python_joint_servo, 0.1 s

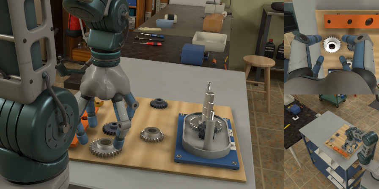R joints 0 17 -13 139 0 55 29, 443 -70 58, 0 0 -100, 69 -73 0, 86, tips 0 -52 158, 53 0 157, 0 53 158, -53 0 158. Torso joints 580. Base. Camera -221 -210 436, 92 8 -39, 11 -99 5
arm.servo_j([0.003, 0.305, -0.235, 2.419, 0.003, 0.959, 0.505])
arm.gripper.move(0.086)
arm.move_thumb(0.000, -0.052, 0.158)
arm.move_index(0.053, 0.000, 0.157)
arm.move_middle(0.000, 0.053, 0.158)
arm.move_ring(-0.053, 0.000, 0.158)
torso.move(0.580)
base.move(0.000, 0.000, 0.000)

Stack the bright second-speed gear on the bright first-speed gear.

arm.servo_j([0.005, 0.305, -0.232, 2.421, 0.001, 0.952, 0.504])
arm.move_thumb(0.000, -0.053, 0.157)
arm.move_ring(-0.053, 0.000, 0.157)
